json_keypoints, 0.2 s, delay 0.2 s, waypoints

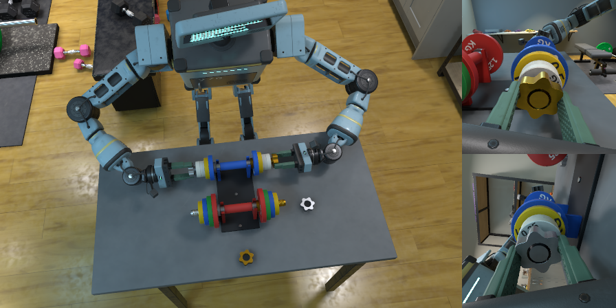R 461 -164 885, 0 100 0, 33 0 -94, 45. L 460 160 884, 2 -100 -1, -97 -1 -26, 45. Base. Camera 1122 -49 2151, -49 3 -87, 11 99 -2
{"right": {"points": [461.8, -284.2, 884.6, 450.6, -164.4, 915.5, 472.2, -164.1, 854.4]}, "left": {"points": [458.4, 280.2, 885.3, 428.9, 159.8, 875.9, 491.6, 160.6, 892.6]}, "base": [0.0, 0.0, 0.000]}

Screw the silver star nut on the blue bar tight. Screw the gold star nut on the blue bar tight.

{"right": {"points": [462.8, -283.5, 884.8, 465.3, -163.5, 912.2, 457.6, -163.5, 857.7]}, "left": {"points": [458.9, 279.2, 886.4, 438.8, 159.4, 865.8, 480.1, 159.0, 902.8]}, "base": [0.0, 0.2, 0.000]}
